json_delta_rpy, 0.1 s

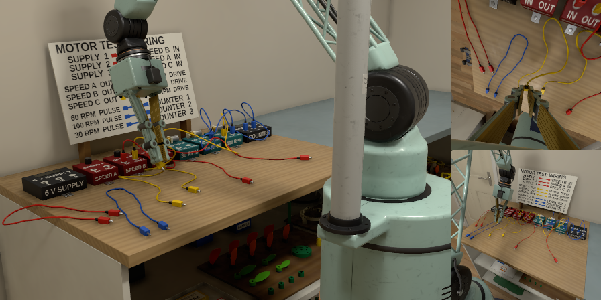R 546 188 108, -42 7 -90, 16 -97 -15, 12. Camera -522 988 489, 69 -67 -27, -70 -71 -2

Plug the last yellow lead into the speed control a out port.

{"arm": {"position": {"x": 10.2, "y": 1.9, "z": 3.8}, "rotation": {"roll": 1.4, "pitch": -3.5, "yaw": -1.5}, "grip": 0.00}}
